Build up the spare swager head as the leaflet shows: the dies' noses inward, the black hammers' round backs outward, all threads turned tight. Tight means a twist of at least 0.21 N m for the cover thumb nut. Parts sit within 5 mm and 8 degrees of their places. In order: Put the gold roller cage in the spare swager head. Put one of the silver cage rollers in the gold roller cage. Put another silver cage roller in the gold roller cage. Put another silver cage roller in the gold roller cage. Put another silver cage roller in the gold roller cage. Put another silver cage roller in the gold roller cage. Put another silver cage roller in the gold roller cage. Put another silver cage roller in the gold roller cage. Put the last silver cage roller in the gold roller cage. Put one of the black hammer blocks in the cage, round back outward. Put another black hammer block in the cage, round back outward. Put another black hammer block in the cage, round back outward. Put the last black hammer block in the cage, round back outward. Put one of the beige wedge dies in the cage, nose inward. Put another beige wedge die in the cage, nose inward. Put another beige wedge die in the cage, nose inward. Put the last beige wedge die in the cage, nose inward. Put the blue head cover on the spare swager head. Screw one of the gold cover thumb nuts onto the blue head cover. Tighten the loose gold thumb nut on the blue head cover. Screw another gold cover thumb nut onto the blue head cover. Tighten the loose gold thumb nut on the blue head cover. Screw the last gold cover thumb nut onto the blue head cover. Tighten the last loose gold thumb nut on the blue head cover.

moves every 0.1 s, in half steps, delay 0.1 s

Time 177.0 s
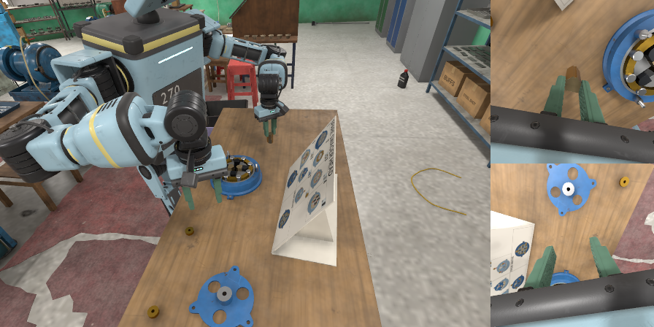C538 R465612354500600500404500472050e390570355 L507655488500600500407501462021e520600565

L387498431500538500500e499522394
L391504435500538502500e491524394
L399508439500538500500e485522398
L426522453498538500500e481520426
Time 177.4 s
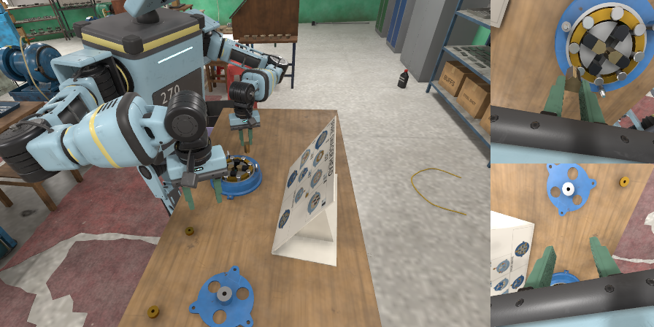C538 R465611354500600500404500472050e390570355 L483655473501600500400501491021e520605543

L454536472500536502500e486518458
L480532488500528502500
L494522496500516500500
L500508498
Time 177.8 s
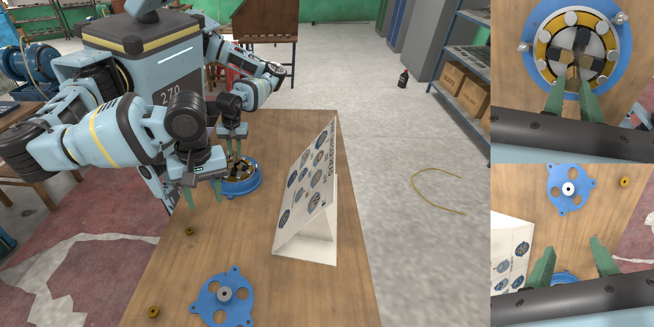C538 R465612354500600500404500472050e390570355 L475661468500600500401500514021e517609531

L500502500
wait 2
L500500500
L498502500
L496506498
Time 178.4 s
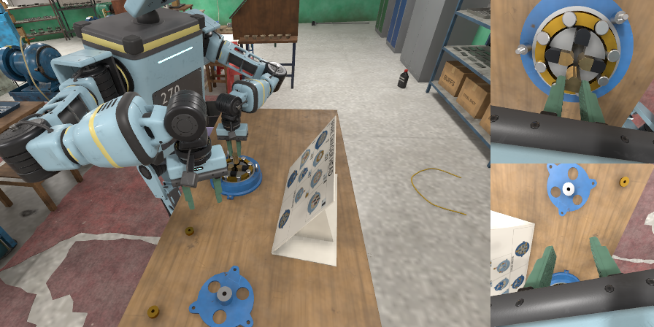C538 R465611354500600500404500472050e390570355 L474662467500600500401500515021e516609531

L498508498
L500510500
L500512502
L500512500
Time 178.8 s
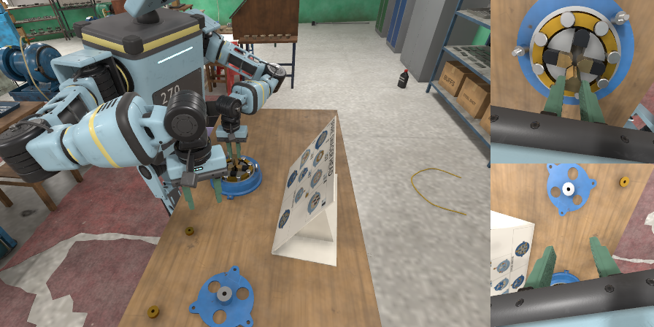C538 R465611354500600500404500472050e390570355 L474664467500600500401500515021e516610531

L500510500
L500510500
L500510500
L500510500
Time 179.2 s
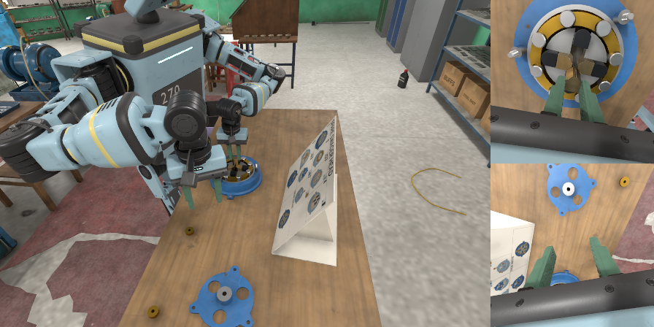C538 R465611354500600500404500472050e390570355 L474667467500600500401500515021e515611531

L500510500
L500510500
L500510500
L500510500
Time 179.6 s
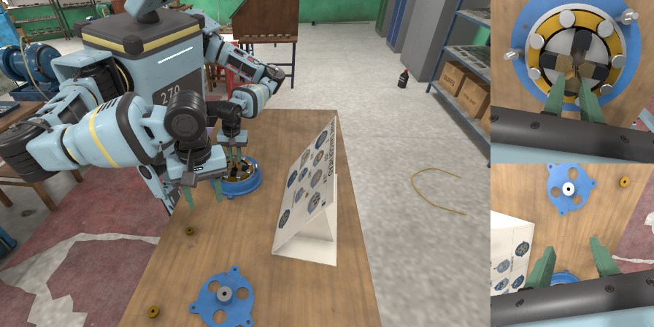C538 R465611354500600500404500472050e390570355 L474669467501600500401500515021e515612532

L500512500
L500510500
L500506500
L500504500500500500510
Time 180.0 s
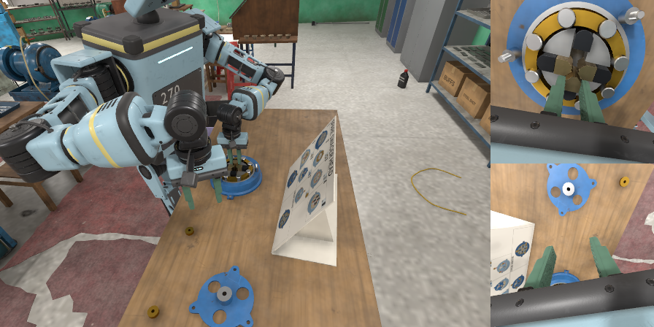C538 R465611354500600500404500472050e390570355 L474672467500600500401500515021e514613532

L500504500500500500507
hold
hold
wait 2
L504476502500502500500
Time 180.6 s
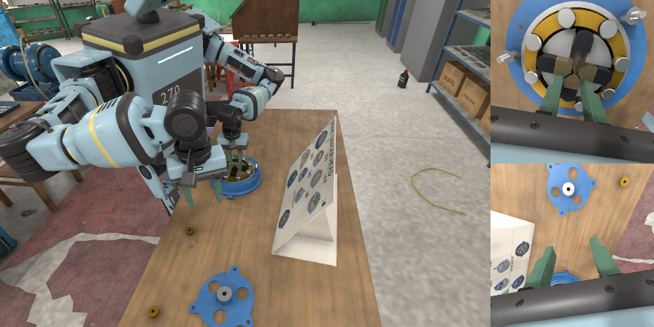C538 R465611354500600500404500472050e390570355 L474672467500600500401500515028e514614532

L516456506500504500500
L552456518500506500500
L590470533500506502514
L608484541500508502500
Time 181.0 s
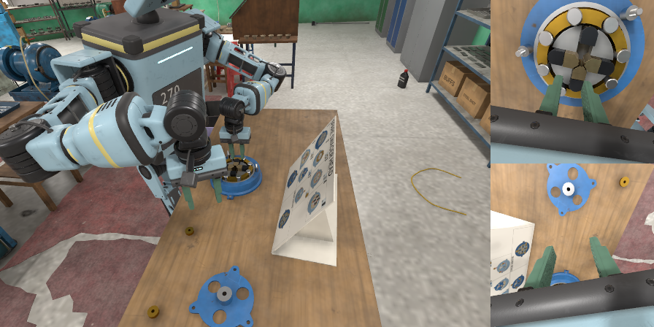C538 R465611354500600500404500472050e390570355 L479665469501600500402501518028e517609535

L612496543500508500500
L610500541500508500500
L610500541500508500500e509466560
L612500541500508500500
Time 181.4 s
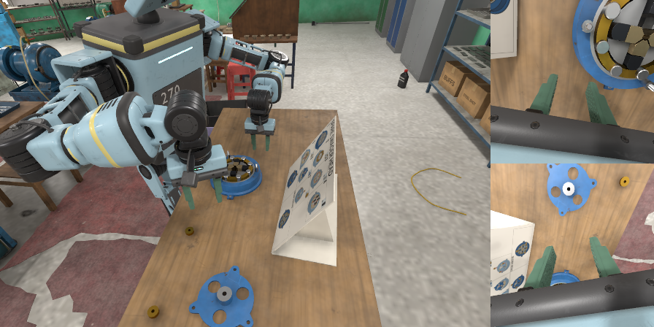C538 R465611354500600500404500472050e390570355 L503664478500600500403500524042e521602552

L612500541500510500500
L612500541500510500500
L614500539500508500500
L612506531500508500500
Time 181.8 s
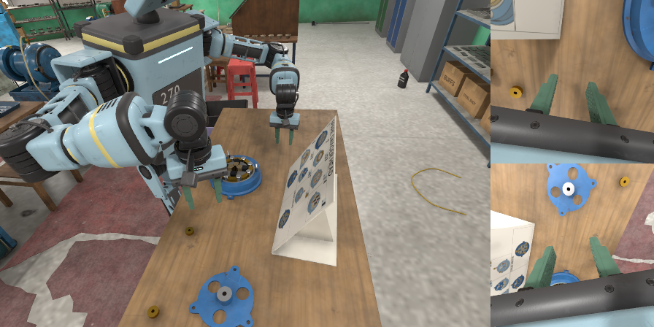C538 R465611354500600500404500472050e390570355 L528664487500600500405500531042e522596562

L614512519500508500500
L614522503500508500500
L612528489500508498500
L598532481500510498500e505506424
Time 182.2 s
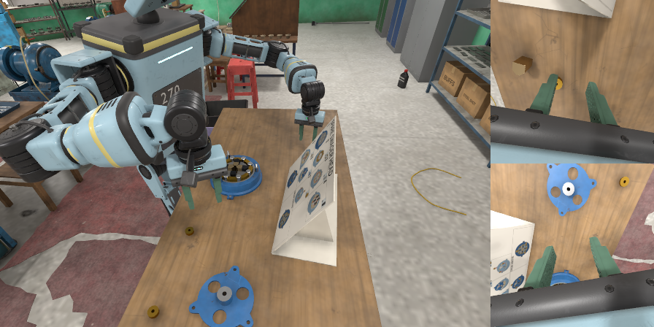C538 R465611354500600500404500472050e390570355 L553666492499600500407499536042e523596560

L580528477500510498500
L558520481500506498500
L538514488500504498500
L518508492
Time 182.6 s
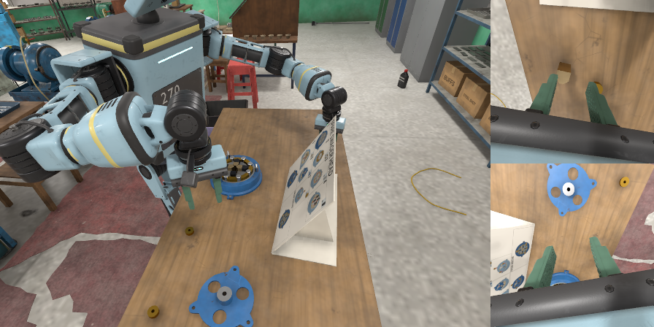C538 R465611354500600500404500472050e390570355 L572672488499600500409499542042e523597544

L504504496
hold
L500500500500500500500
hold
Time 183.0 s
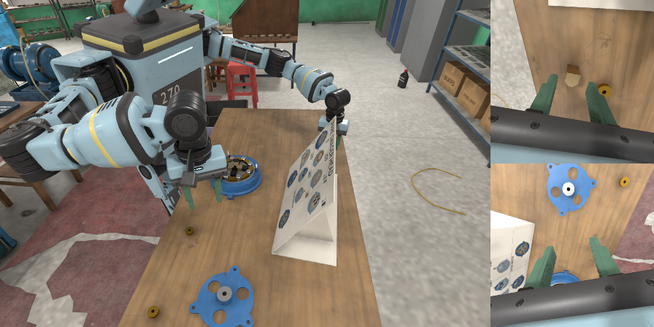C538 R465611354500600500404500472050e390570355 L574673488500600500410500543042e522598541

hold
L500518500
L498536500
L498534500
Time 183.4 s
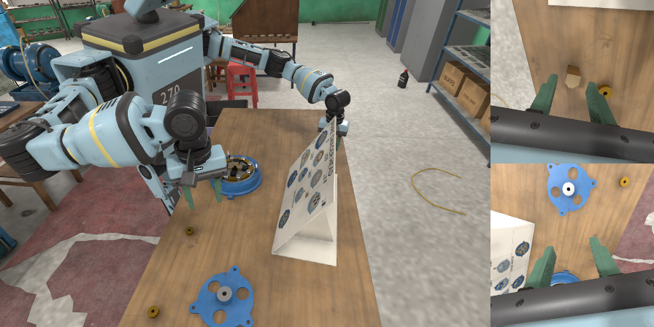C538 R465611354500600500404500472050e390570355 L574676488500600500409500543042e522598540

L500516498
hold
L500502500
L500502500500500500460
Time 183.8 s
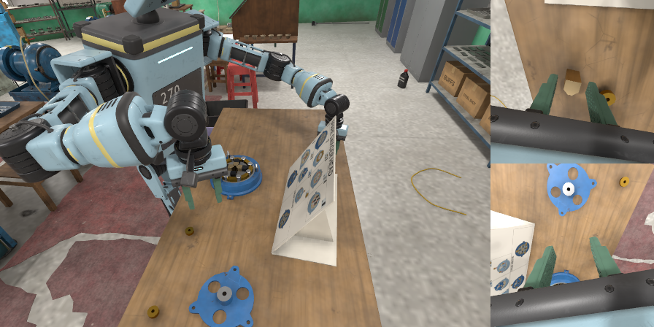C538 R465611354500600500404500472050e390570355 L574679488500600500410500543042e521601538

L500502500500500500460
L500500500500500500460
hold
hold
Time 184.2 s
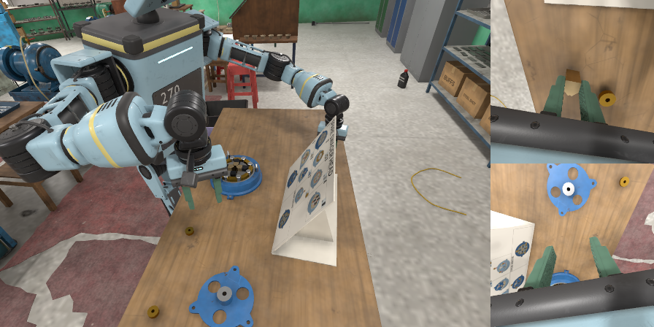C538 R465611354500600500404500472050e390570355 L574679488500600500410500543022e521601538

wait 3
L500482500
L496462502
L476442506500496500500
L452434512500494500500e513466570
